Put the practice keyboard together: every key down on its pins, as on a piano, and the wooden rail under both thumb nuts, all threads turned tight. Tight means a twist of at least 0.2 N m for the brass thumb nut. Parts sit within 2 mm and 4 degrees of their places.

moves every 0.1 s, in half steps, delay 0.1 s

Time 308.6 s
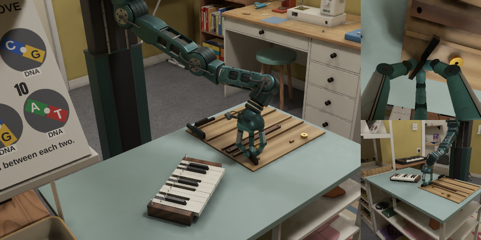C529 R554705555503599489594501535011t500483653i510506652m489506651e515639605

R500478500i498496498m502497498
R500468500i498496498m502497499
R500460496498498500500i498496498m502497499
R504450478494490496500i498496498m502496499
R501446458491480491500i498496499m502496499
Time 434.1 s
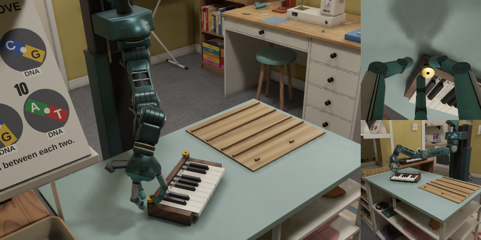C529 R468698487500600500547500588034t500475652i522513653m479512652e466658566

R536502507m500500501
R535504519i496498499m498501501
R530504528i493496498
R514504533i491495497
R495502536i493496497
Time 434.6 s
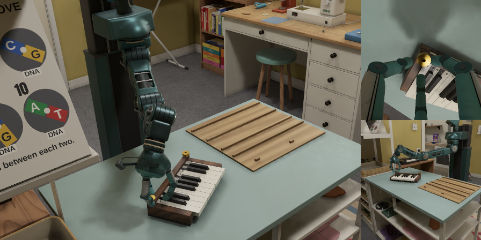C529 R474698492499600499547501588034t500474652i522513653m478512652e469666568

R478502530i499499499
R466504523i501501500
R459504513t500508498i502501501
R464502501t500511497
R473502484t500509498
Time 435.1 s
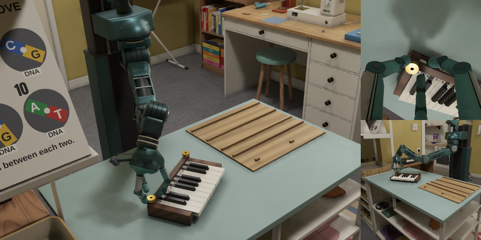C529 R467698496500600499547501588034t500474652i522512652m478513652e465673569

R484504471t500502499
R495502463t500498501
R501502460
R512502469m507496498
R524502480m508496498
